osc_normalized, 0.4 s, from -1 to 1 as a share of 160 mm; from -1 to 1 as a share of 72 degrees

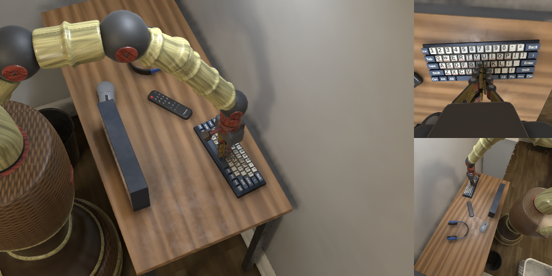R 685 52 49, 0 0 -100, 38 -93 0, 0. Base. Camera 456 -691 1401, 11 51 -85, 99 -13 5

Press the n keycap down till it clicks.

[0.030, 0.006, 0.102, 0.001, -0.002, 0.000, 1.00, 0.000, 0.000, 0.000]
